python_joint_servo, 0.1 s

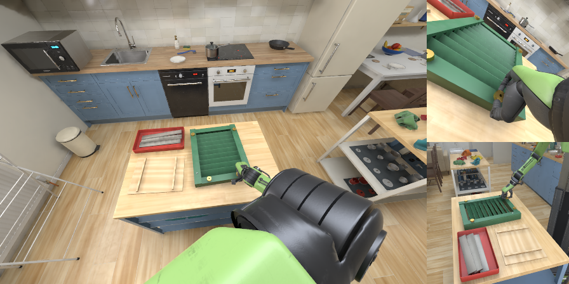R joints -28 32 104 -46 52, 325 -369 46, 0 0 -100, 88 -48 0, 10, tips 17 28 106, 18 64 107, 6 44 71, -10 40 62. Torso joints 920. Base. Head -35 52. Camera 112 -43 818, 51 -35 -79, -57 -82 0
arm.servo_j([-0.488, 0.566, 1.808, -0.811, 0.900])
arm.gripper.move(0.010)
arm.move_thumb(0.017, 0.028, 0.106)
arm.move_index(0.018, 0.064, 0.107)
arm.move_middle(0.006, 0.044, 0.071)
arm.move_ring(-0.010, 0.040, 0.062)
torso.move(0.920)
base.move(0.000, 0.000, 0.000)
head.move(-0.609, 0.906)

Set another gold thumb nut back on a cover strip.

arm.servo_j([-0.505, 0.596, 1.862, -0.859, 0.945])
arm.gripper.move(0.000)
arm.move_thumb(0.017, 0.031, 0.105)
arm.move_index(0.019, 0.058, 0.106)
arm.move_middle(0.006, 0.044, 0.069)
arm.move_ring(-0.010, 0.040, 0.060)
head.move(-0.608, 0.906)
